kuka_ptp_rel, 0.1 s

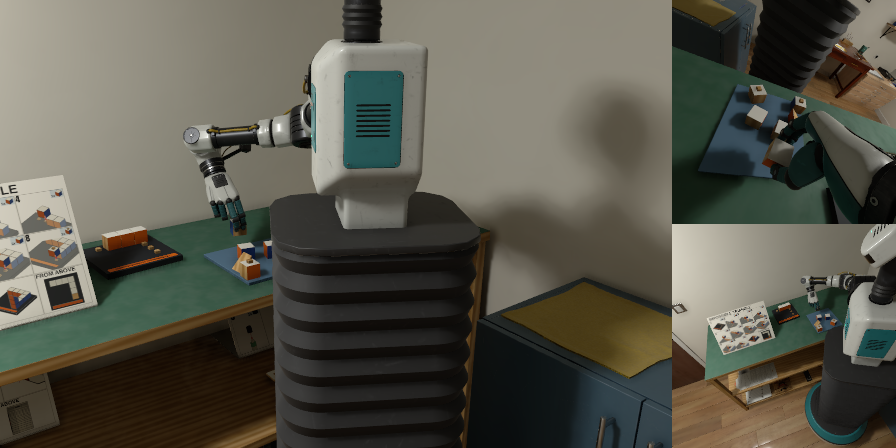R joints 0 64 74 93 -110 -111, 230 -548 82, -19 -6 -98, -25 97 -1, 31, tips 15 23 124, 24 69 125, 6 69 125, -10 40 60, -21 40 54. Torso joints 453. Base. Camera 158 1110 639, -11 -94 -32, -99 11 1

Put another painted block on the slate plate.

PTP_REL {A1 2.39, A2 -0.77, A3 -1.83, A4 0.13, A5 1.24, A6 4.40}
GRIP(16.2)
SET_ring({ring_x 0.1, ring_y 0.9, ring_z -1.7})
SET_little({little_x -0.3, little_y 0.8, little_z -1.2})
